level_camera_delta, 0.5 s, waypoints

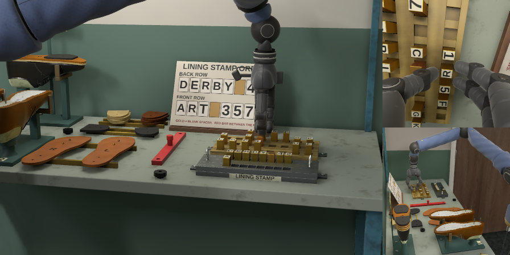R 191 439 1672, 0 100 0, 18 0 98, 24, tips 0 -24 177, 15 22 178, -15 23 178. Base. Camera 1294, 0 25 97, 100 1 0

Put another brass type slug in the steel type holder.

R499502500500500500499t500500500i500499500m500500500 B500500500
